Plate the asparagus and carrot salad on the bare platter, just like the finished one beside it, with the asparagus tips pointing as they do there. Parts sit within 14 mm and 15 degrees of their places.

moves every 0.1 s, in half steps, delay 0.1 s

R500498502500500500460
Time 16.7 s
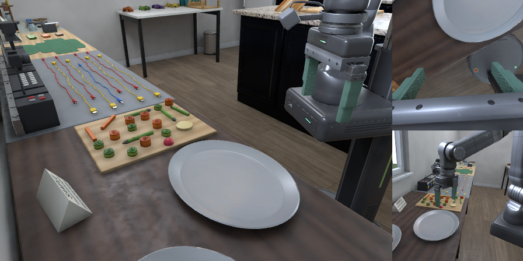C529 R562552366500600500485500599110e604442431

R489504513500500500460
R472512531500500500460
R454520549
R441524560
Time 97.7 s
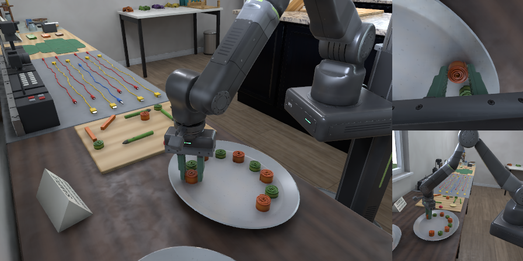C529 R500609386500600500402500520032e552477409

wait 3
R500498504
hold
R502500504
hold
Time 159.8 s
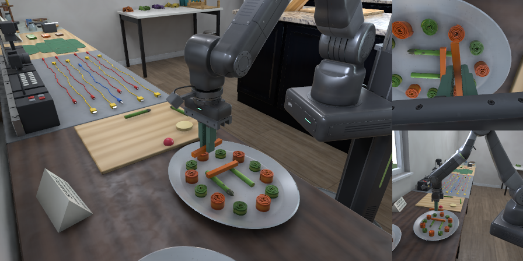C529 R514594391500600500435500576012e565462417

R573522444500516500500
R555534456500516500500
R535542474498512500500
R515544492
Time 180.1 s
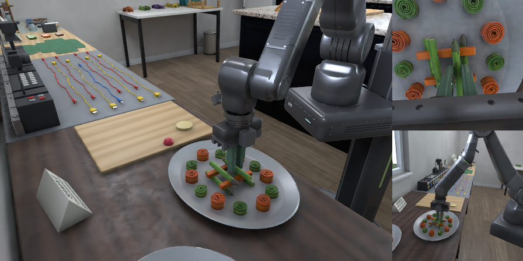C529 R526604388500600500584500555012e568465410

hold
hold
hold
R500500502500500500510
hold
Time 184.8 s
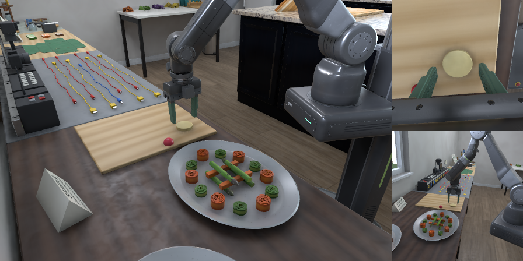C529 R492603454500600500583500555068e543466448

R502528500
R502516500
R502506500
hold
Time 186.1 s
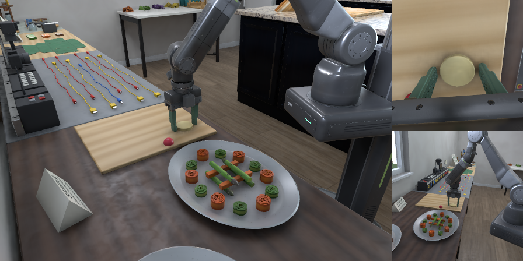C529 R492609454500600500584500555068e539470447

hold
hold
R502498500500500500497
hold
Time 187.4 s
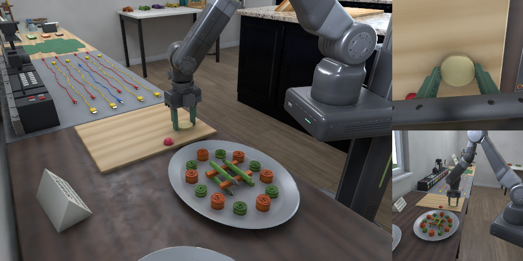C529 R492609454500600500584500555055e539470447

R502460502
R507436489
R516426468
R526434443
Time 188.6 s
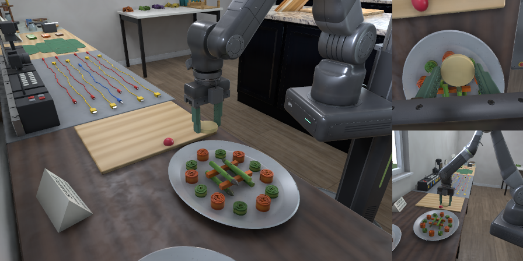C529 R511589412500600501584500555055e564456430

R545508402
R542514410
R536524425
R523534452
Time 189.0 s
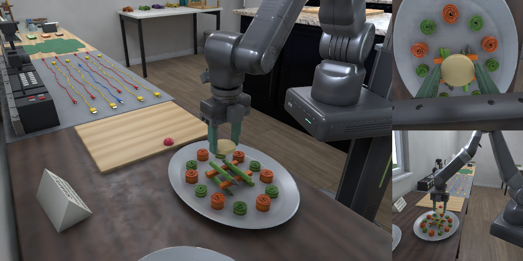C529 R521593389500600501584500555055e570460416

R510540481
R502536498
R502526502
R502514502
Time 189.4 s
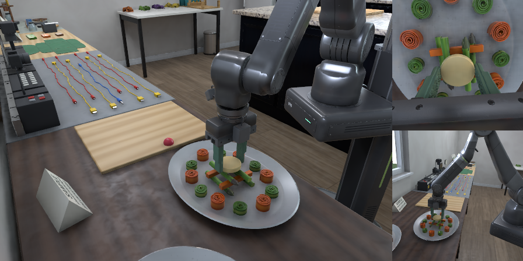C529 R523601386500600500584500555055e567465411

hold
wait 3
R502498504
hold
hold
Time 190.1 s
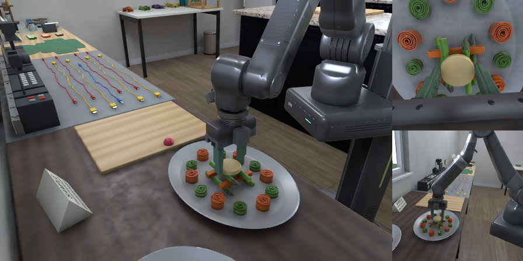C529 R523602386500600500583500555055e567465410

hold
R500498502500500500512
hold
hold
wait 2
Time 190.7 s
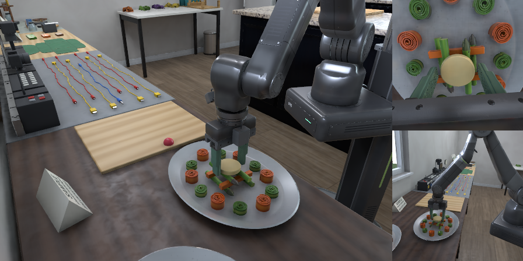C529 R523602386500600500583500555067e567465410

hold
R502486502
R502462502
R490450515
R470452535
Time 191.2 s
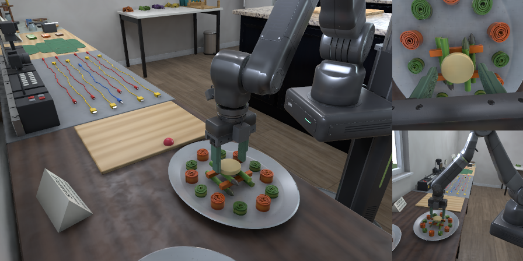C529 R522596387500600500583500555067e569461414

R450464553
R439480566
R434490573
R434494573
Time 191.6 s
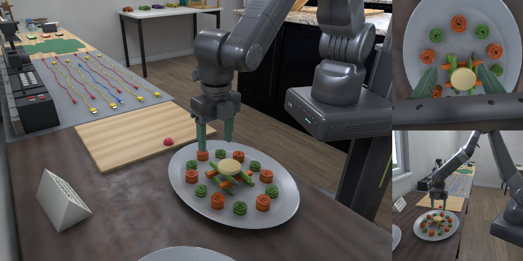C529 R511590399500600500583500555067e563460423

R434496573
R434500573
R432504573
R434510573
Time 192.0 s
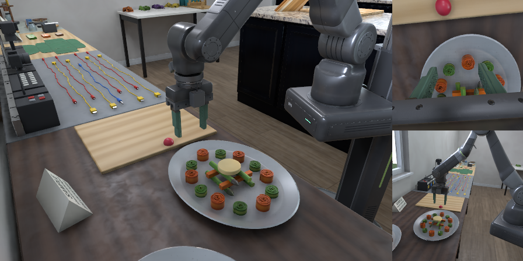C529 R495590415500600500583500555067e554463431

R440516566
R452524553
R468528537
R484526518
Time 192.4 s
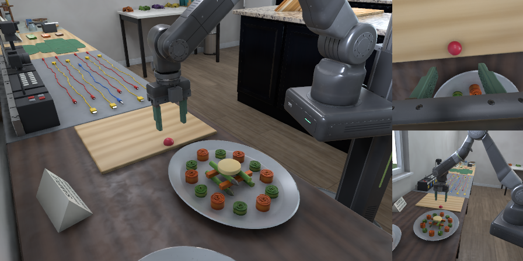C529 R483595428500600500583500555067e545468436

R495518508
R500508502
hold
hold
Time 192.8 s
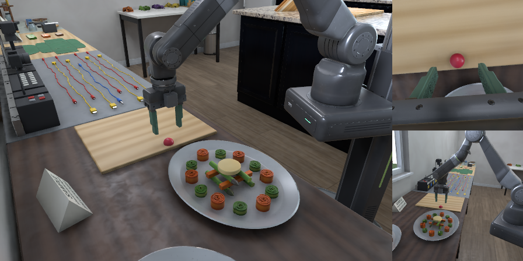C529 R481598430500600500584500555067e543470436

hold
hold
hold
R502498498
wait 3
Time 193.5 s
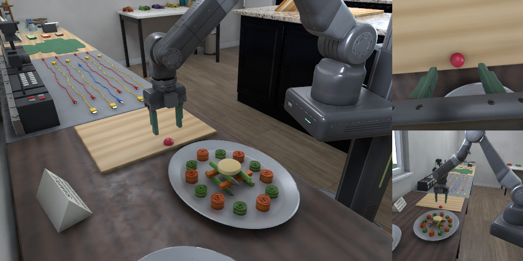C529 R482598429500600500583500555067e543470436

R500512502500500500477
R500526502
R500538500
R500540500
R502534500
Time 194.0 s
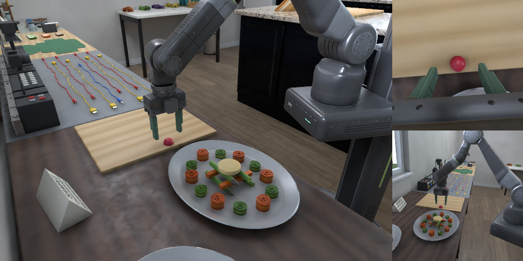C529 R481603429500600500583500555067e540473435

R502524502
hold
R502502500
hold
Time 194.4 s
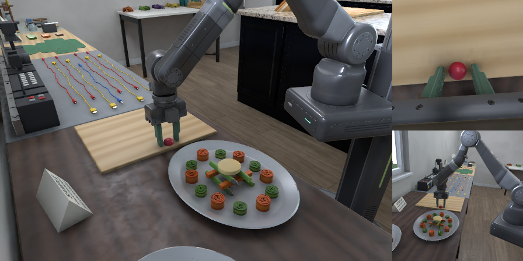C529 R481609429500600500583500555044e538477434

hold
R500498502500500500497
R502498502500500500496
hold
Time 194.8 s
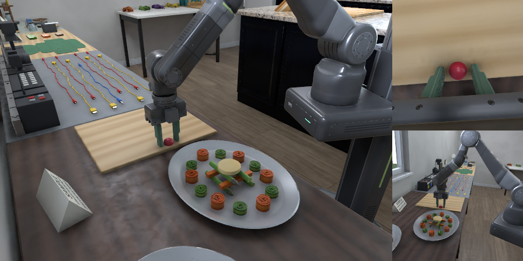C529 R481609429500600500583500555044e537477434

R502498500
R500498500500500500497
hold
R502498500500500500497
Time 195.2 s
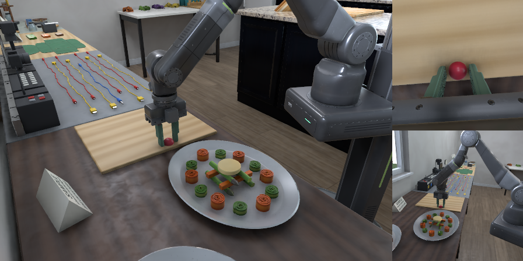C529 R481609429500600500583500555037e537477434

hold
R502498502500500502497
hold
R502498500500500500497
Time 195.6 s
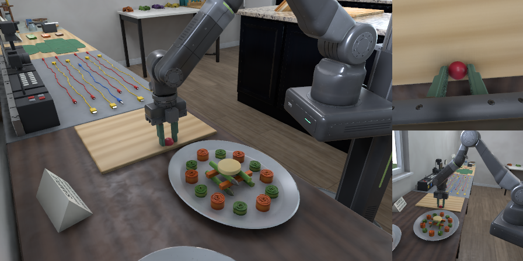C529 R481609429500600500583500555032e538477434

hold
R500494500
R500472502
R504446500
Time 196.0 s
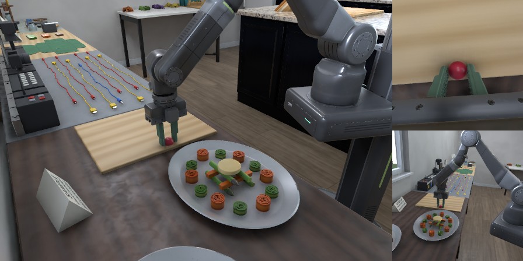C529 R481607429500600500583500555031e539475434

R515426490
R527418473
R545430453
R563450436
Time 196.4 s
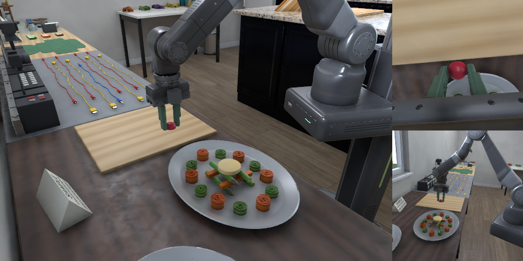C529 R487591423500600500583500555031e550464434

R572470427
R577484424
R577494422
R577498422
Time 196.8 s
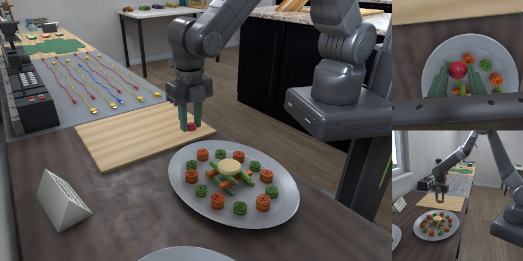C529 R503586406500600501583500555031e562459427

R579504422
R576510426
R563520436
R550530451
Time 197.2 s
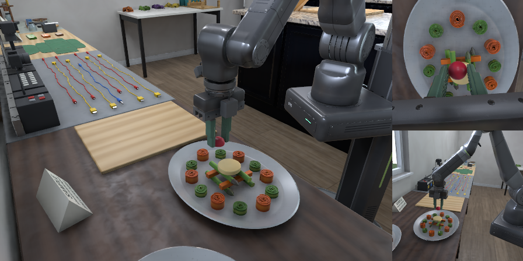C529 R518588391499600501583500555031e569458420

R527538473
R509540493
R500532502
R500520504
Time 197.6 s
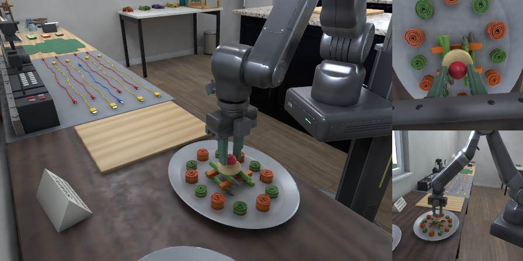C529 R523598386500600501584500555031e569463412

R502508502
hold
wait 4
R502498504
hold
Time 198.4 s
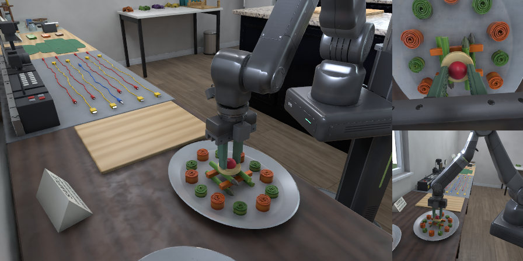C529 R523599386500600501583500555031e568463412

hold
hold
R500498502498500500540
R500498502498500500540
R502498502500500500540
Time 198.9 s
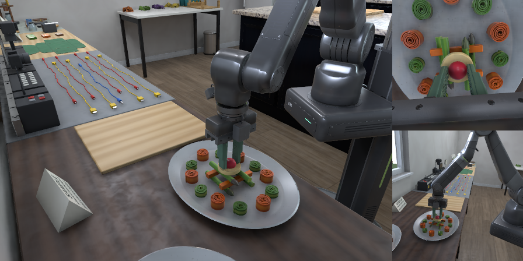C529 R522599386500600500583500555031e568463412

R502500502500500500540
R502500502500500500539
hold
hold
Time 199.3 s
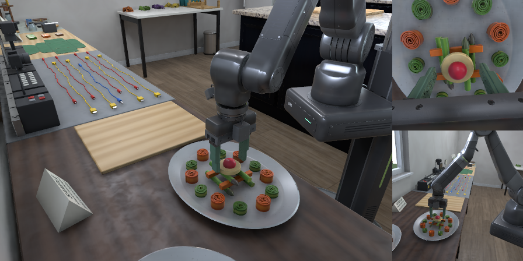C529 R523599386500600500583500555076e568463412

hold
R502486502
R502464502
R502442502
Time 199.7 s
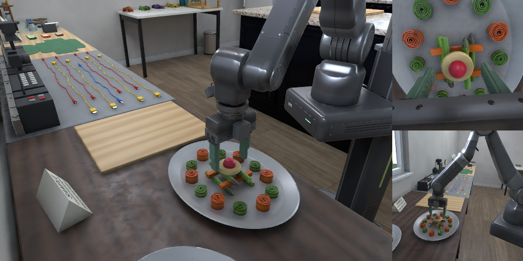C529 R523596386500600500583500555075e569461413

R502424502
R504414504
R507410507
R518412516
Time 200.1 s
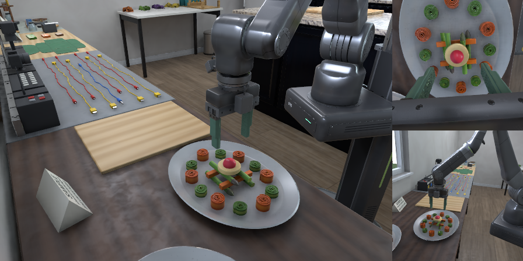C529 R523578387500600500583500555075e578452422

R531422528
R542444537
R548474539
R542494537
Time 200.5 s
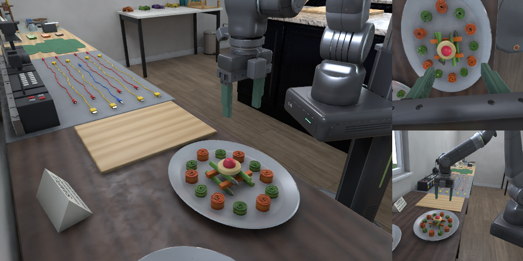C529 R532565394500600500583500555075e588445433

R531500528
R518500516
hold
hold
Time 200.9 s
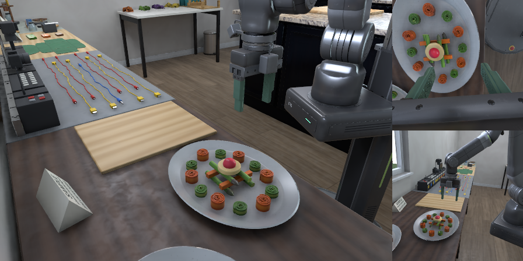C529 R536566398500600500583500555075e591443436

hold
hold
hold
hold
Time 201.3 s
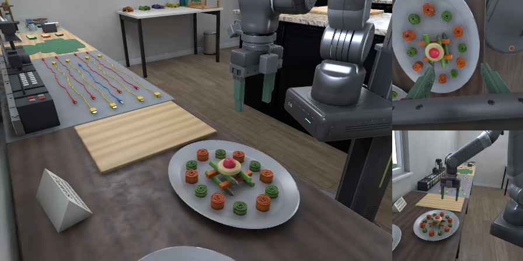C529 R536566398500600500583500555075e591443436

R502498502
hold
hold
hold
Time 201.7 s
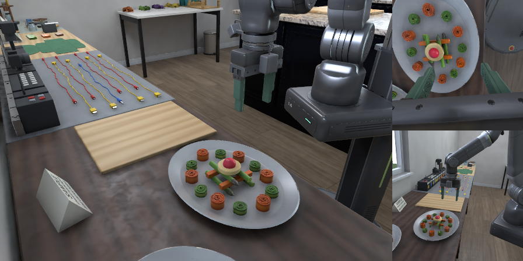C529 R536565398500600500583500555075e591443436

done
